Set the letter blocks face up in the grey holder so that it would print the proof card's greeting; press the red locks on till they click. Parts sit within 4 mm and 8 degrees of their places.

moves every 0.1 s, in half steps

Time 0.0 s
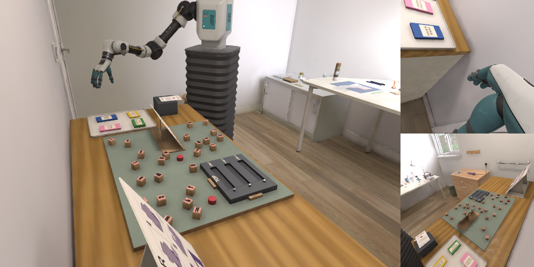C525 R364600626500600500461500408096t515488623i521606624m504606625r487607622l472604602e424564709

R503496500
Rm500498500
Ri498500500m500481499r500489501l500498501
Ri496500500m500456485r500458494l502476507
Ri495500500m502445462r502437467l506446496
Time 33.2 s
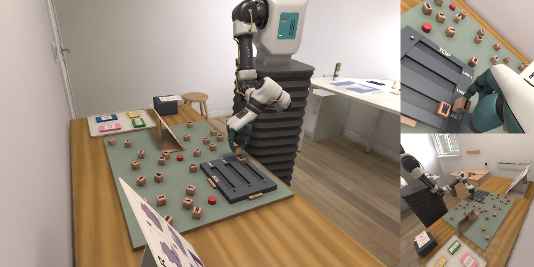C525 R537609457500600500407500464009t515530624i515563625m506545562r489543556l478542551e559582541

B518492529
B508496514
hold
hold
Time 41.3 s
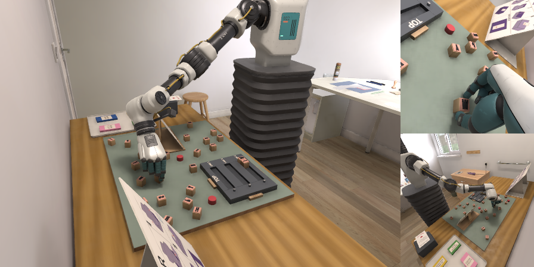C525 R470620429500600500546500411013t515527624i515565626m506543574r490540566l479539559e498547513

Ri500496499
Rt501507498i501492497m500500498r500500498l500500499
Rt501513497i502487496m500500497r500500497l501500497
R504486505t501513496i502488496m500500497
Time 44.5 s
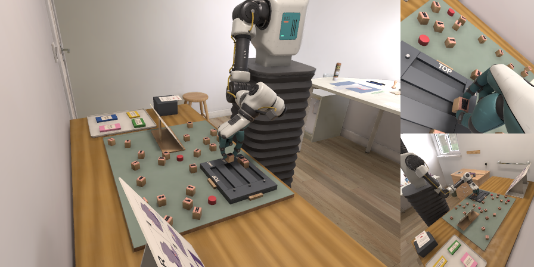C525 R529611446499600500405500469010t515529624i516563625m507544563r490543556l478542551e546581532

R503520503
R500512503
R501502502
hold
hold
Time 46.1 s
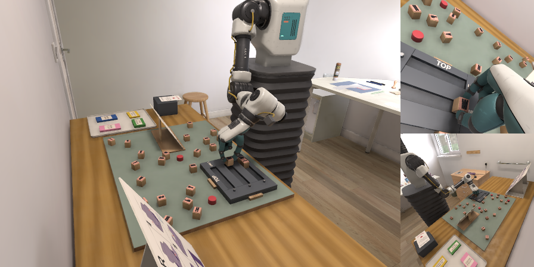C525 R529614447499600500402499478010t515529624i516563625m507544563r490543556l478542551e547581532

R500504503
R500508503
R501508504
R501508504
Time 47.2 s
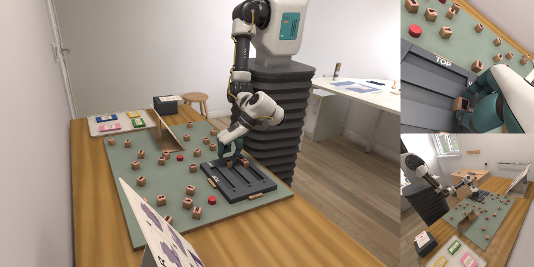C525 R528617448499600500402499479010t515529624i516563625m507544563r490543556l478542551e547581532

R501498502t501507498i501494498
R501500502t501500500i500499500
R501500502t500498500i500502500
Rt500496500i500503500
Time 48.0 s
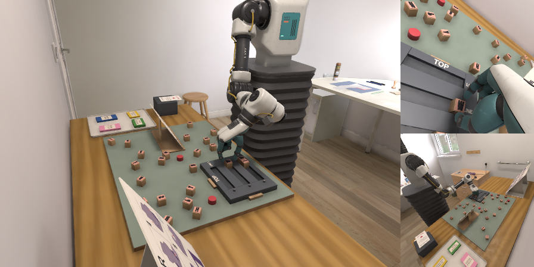C525 R528614448499600500402499479016t515525624i516567625m507544565r490542558l478541553e547581532

R487470500500498500500i500502500m500501507r500498507l501498506
R469480500m500500506l501500503
R446486501500494500500m500500505r500500504l500500503
R426490503500494500500r500500502l500500502
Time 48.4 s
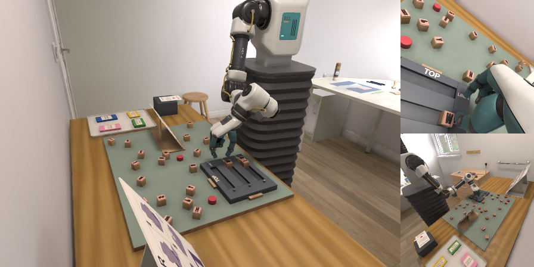C525 R520610448499600500403499476017t515524624i516569625m507543573r490541564l478540557e541581532

R409490501500492500500m500500502r500500502
R398490503499492498500
R395490506r500500502l501500501
R393492510498498501500i499500500
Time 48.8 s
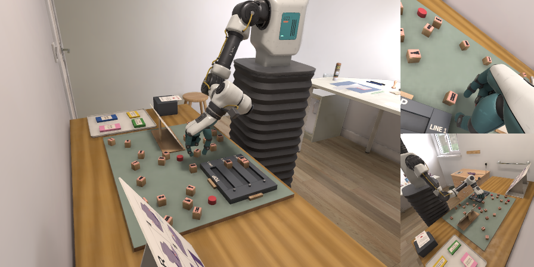C525 R502610448500600500404500472017t515524624i516569625m507543574r490541565l478540558e519576535

R393492513
R394492517500502500500l500499501
R395492522500506500500
R397494527500510500500
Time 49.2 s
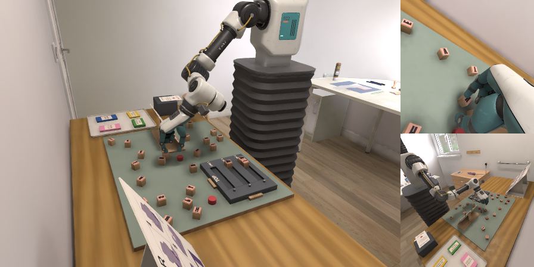C525 R479609451500600500404500474017t515524624i515569625m507543574r490541566l478539560e498564539

R397496533500516500500
R398496537500520500500
R402496542498524501500
R406496547500526500500
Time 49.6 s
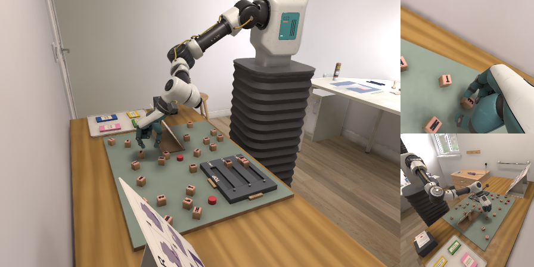C525 R456609460500600500401500489017t515524624i515569625m507543574r490541566l478539560e483547543

R408498552501530502500
R411498555501534502500
R412498560500538500500
R413496561500538500500
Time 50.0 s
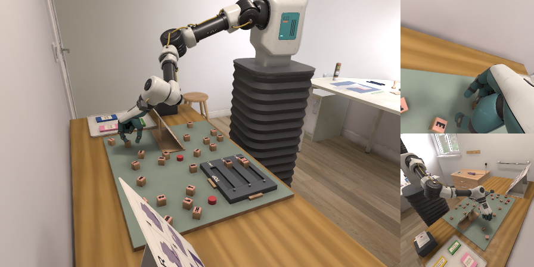C525 R437610471500600500401500514017t515524624i515569625m507543574r490541566l478539560e475532544

R416498564500540500500
R421500565501542502500
R430498563501540502500
R440498556500534500500
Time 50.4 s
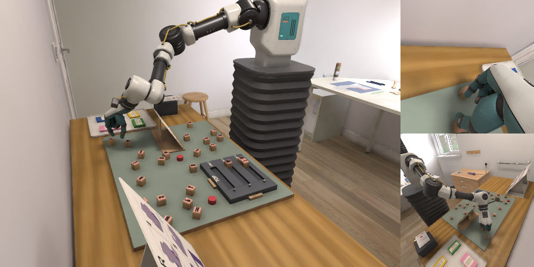C525 R422610482500600500407500538017t515524624i515569625m507543574r490541566l478539560e474529543

R452496546501528502500
R464496538501522502500
R480498525500514500500
R489494518500508500500
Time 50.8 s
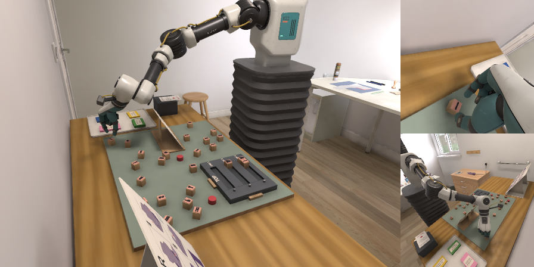C525 R413611489501600500415501553017t515524624i515569625m507543574r490541566l478539560e476532542

R498496510
R502494506501502502500
hold
hold
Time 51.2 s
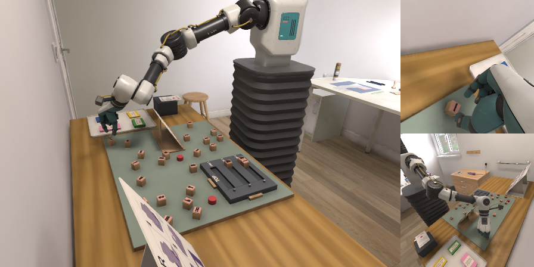C525 R413611490500600500416500554017t515524624i515569625m507543574r490541566l478539560e476533542

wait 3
R505492503
R505490503
hold
hold
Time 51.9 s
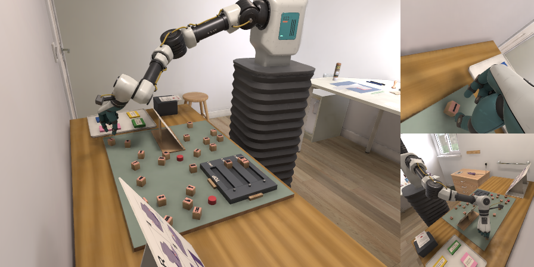C525 R413610490500600500416500554017t515524624i515569625m507543574r490541566l478539560e476532542

hold
R503512503498502501500
R501530502
R504540502
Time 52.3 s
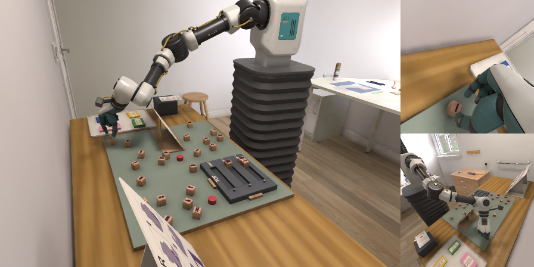C525 R412614490500600500416500555017t515524624i515569625m507543574r490541566l478539560e478538541

R506534500t499504500i500496500
R506522500
R507512502t500504500i501495500
R505502503t500503500i500495500
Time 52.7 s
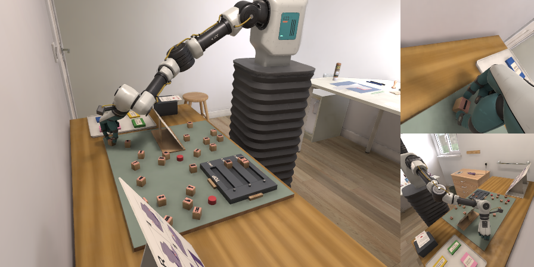C525 R413620490500600500416500555012t515528624i515565625m507543574r490541566l478539560e483545538

Rt500503500
Rt500501500i500498500
R504494502t501507498i501493498m500500499r500500498l501500498
R503486503t501512497i502488496m500500497r500500497
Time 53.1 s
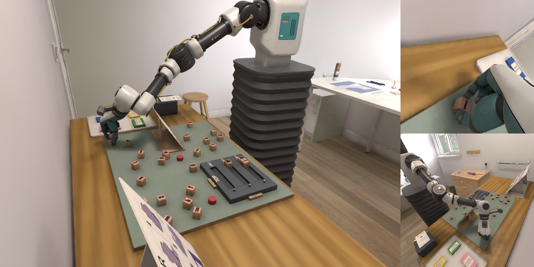C525 R413620490500600500416500555009t515529624i515563625m507543573r490541565l479539559e483546538

R503476503t501513496i502487495l501501497
R503460503t501514496i502486495m500500497r500500497
R506450500i502487496m500500497r500500497l501500497
R515448493500496500500m500500497l500500498
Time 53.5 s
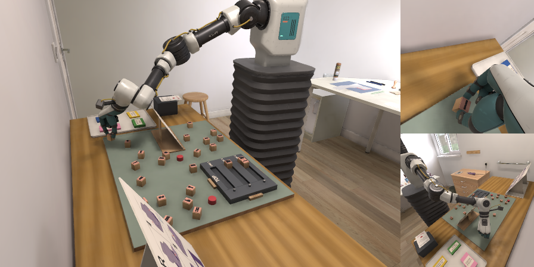C525 R413613490499600500416500554009t515530624i515562625m507544570r490540562l479540556e479539541

R527458479500492500500m500500497r500500497l500500498
R545470464500484500500m500500497l500500498
R559480449502480499500
R574486439502476499500m500500497r500501497l500501498
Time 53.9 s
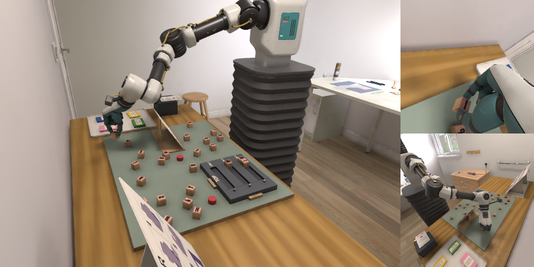C525 R422608481500600500410500544009t515530624i515562625m507544566r490540559l479540553e475531542

R583492431499472498500
R589496432500470500500
R592496435500470500500m500501498r500501498l500501499
R597496438500472500500
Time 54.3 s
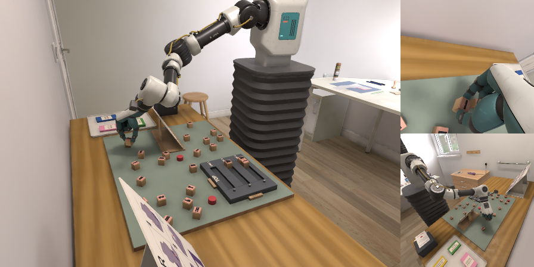C525 R439608467500600500403500525009t515530624i515563625m507544564r490542557l478541552e480541540

R598496442500472500500
R600498448499474498500
R603498451499474498500
R604498458500474500500
